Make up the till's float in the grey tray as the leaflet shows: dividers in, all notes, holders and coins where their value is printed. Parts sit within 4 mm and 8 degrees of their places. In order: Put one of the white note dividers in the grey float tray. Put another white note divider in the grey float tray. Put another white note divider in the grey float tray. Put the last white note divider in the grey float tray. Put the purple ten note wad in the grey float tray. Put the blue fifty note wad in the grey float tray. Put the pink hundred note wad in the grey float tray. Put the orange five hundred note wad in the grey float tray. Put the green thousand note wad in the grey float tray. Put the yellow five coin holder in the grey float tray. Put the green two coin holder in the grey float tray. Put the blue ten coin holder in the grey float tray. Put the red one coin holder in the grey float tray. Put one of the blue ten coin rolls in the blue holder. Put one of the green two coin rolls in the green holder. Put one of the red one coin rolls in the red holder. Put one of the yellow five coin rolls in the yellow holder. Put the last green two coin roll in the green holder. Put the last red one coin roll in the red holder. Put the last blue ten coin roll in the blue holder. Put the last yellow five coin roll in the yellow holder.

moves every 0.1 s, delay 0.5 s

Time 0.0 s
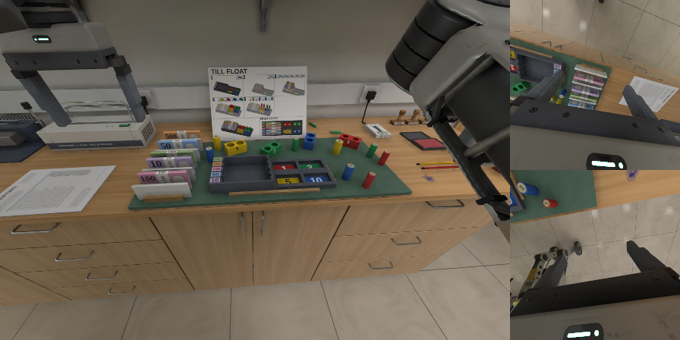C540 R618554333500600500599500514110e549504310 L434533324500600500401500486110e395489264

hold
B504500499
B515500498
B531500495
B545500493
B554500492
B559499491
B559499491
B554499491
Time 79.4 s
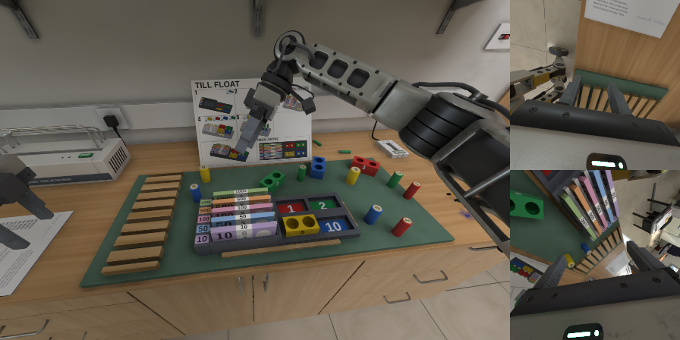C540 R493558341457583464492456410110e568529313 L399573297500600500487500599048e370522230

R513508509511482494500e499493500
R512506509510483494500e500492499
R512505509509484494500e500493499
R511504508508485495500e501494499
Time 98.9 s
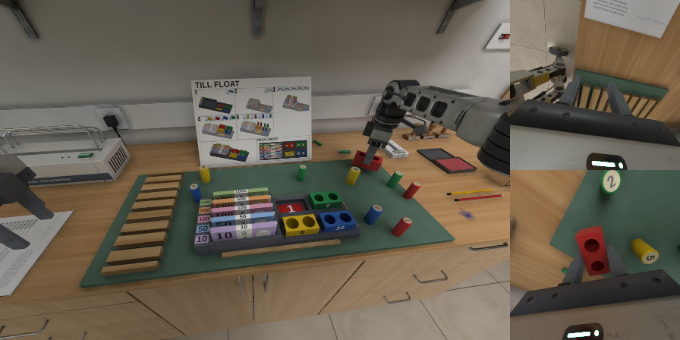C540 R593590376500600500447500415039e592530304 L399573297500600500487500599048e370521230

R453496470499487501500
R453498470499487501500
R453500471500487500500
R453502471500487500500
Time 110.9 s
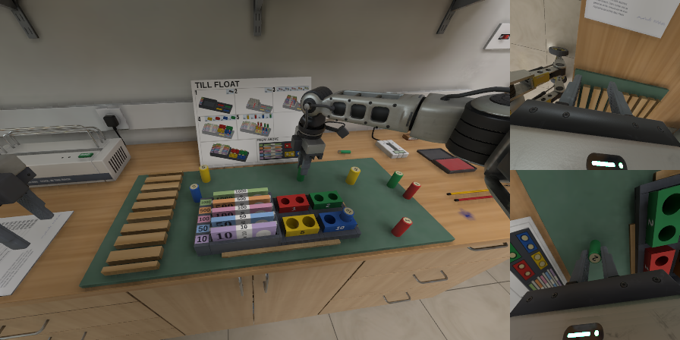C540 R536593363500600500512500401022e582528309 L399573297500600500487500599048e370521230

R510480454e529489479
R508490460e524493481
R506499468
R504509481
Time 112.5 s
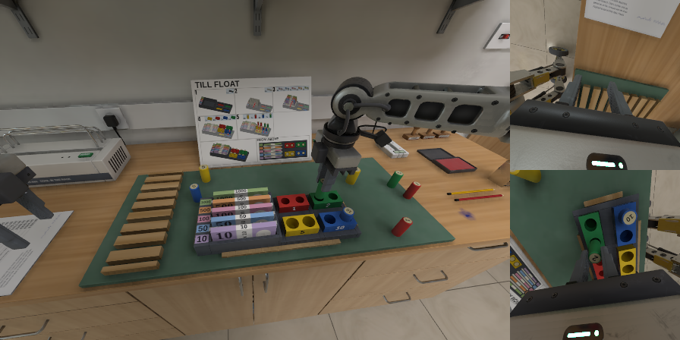C540 R542582334500600500512500401022e602522296 L399572297500600500487500599048e370521230

R500508500500500500510
R500503500500500500509
hold
R500498500
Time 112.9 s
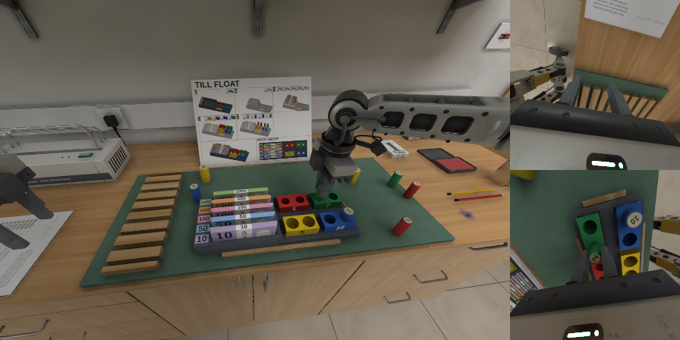C540 R542588334500600501512501401022e602524296 L399572297500600500487500599048e370521230

R500494500
R502483499
R506474497
R519476491
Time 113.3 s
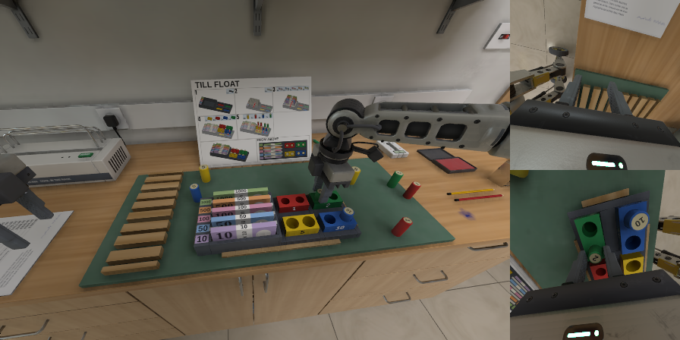C540 R542591334500600501512501401031e602525296 L399572297500600500487500599048e370521230

R533483485500500500508
R544489480e531498463
R549494477
R551498476499500500500
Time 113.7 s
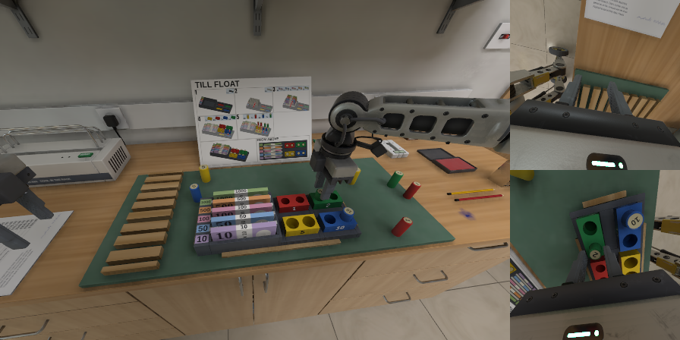C540 R542586334500600501512501401031e603524296 L399573297500600500487500599048e370521230

R552501477
R550504478
R545508479
R534514484
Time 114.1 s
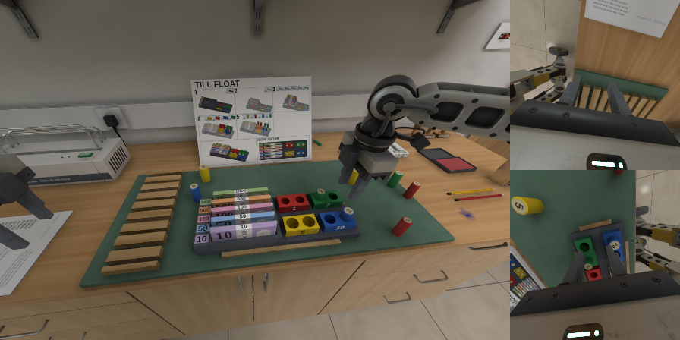C540 R557579327500600501512501401039e612522285 L399572297500600500487500599048e370521230

R522518490
R510513495
hold
hold
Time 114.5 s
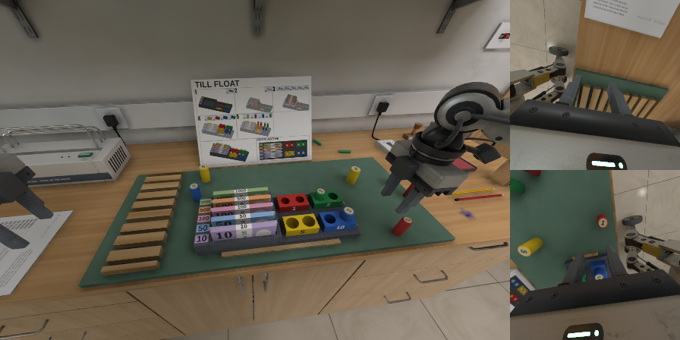C540 R579579318500600501512501401039e624527264 L399572297500600500487500599048e370521230

hold
R500508501
R500516501
R500518500
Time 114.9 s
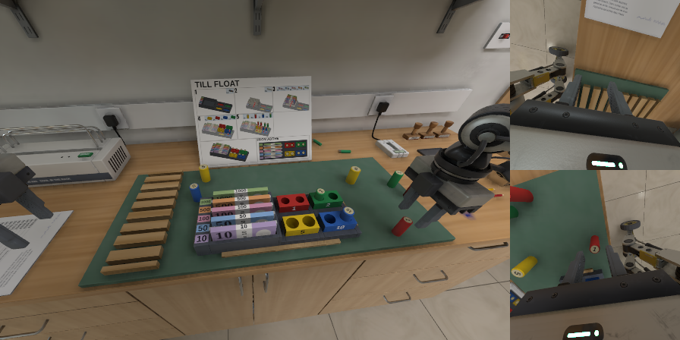C540 R587585314500600500512500401039e627530254 L399572297500600500487500599048e370521230

R500516500
R500510500
hold
hold
R500500500500500500461
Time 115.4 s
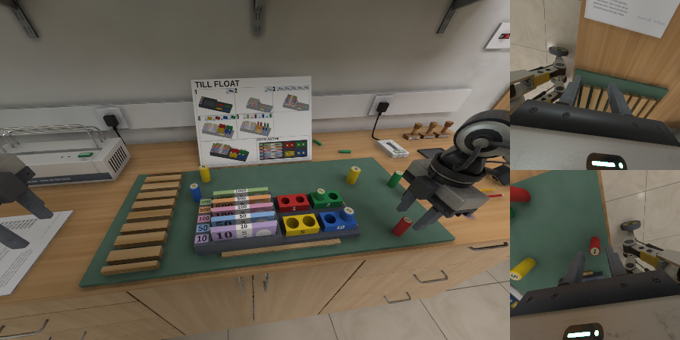C540 R587588314500600500512500401039e627530254 L399572297500600500487500599048e370521230

hold
hold
hold
R500497500
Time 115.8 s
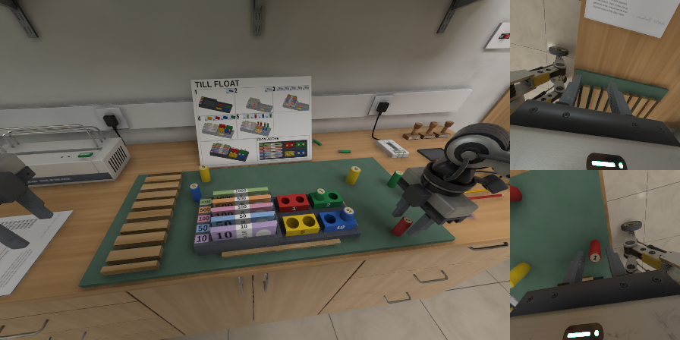C540 R587593314500600500512500401039e627530254 L399572297500600500487500599048e370521230

R499485500
R496473501
R485468504
R472470507
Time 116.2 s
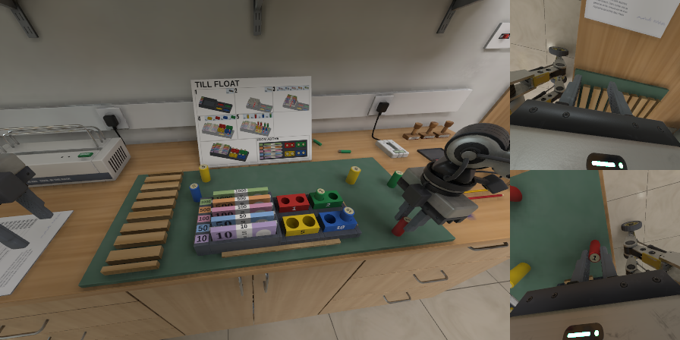C540 R587593314500600500512500401020e627530254 L399572297500600500487500599048e370521230

R461476511e489487535
R455482512e485484541
R452486513
R450490513
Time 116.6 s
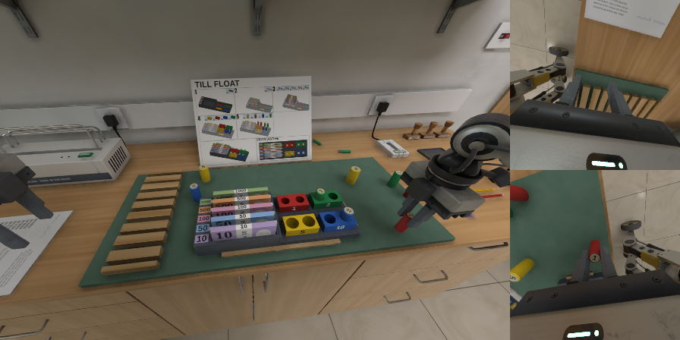C540 R586587314500600501512501401020e627530254 L399572297500600500487500599048e370521230

R449493513
R449496513
R450498513
R450499513
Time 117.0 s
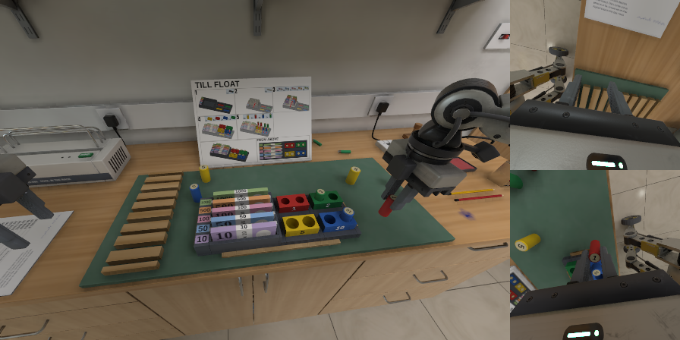C540 R571577318500600500512500401020e623525268 L399572297500600500487500599048e370521230

R450502513e462492533
R452504512e461492529
R458507511
R467511508
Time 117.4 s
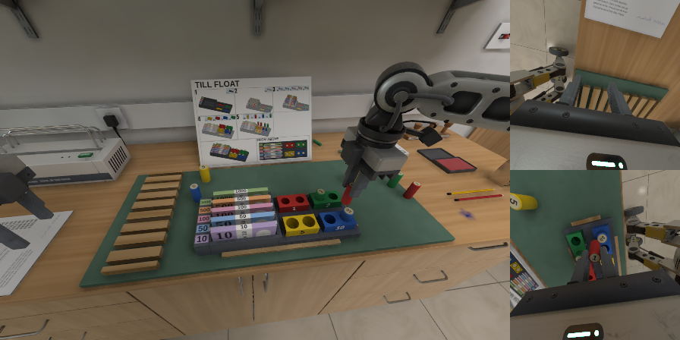C540 R549573324500600500512500401020e611520287 L399572297500600500487500599048e370521230

R481515505
R493516502
R499510501
R500503500
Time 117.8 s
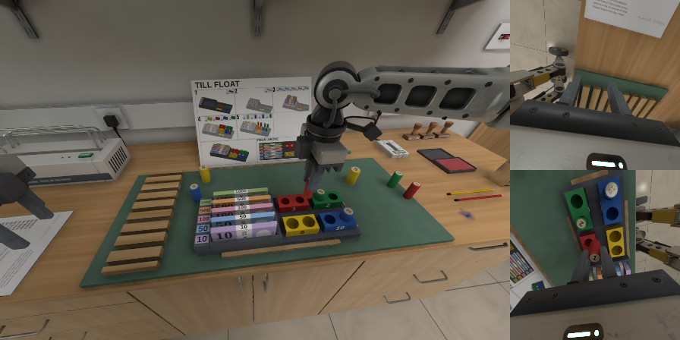C540 R528574329500600500512500401020e594517301 L399573297500600500487500599048e370521230

R500500500
hold
hold
hold
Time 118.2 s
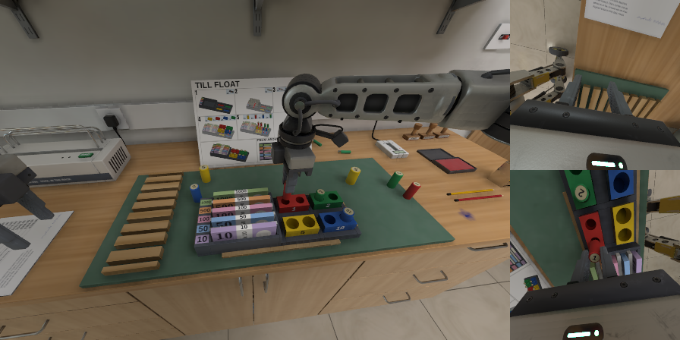C540 R519580331500600500512500401020e586519306 L399573297500600500487500599048e370521230

R500502500
R499505500
R499509500
R500512500
R500516500
R500517500
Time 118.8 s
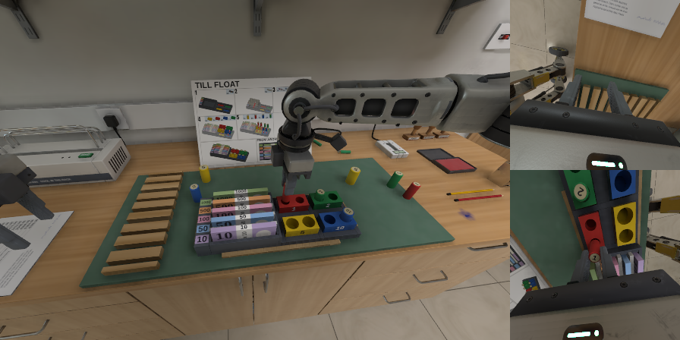C540 R518581331500600500512500401020e586520307 L399573297500600500487500599048e370521230

R500514500
R500508500500500500510
R500503500500500500509
hold
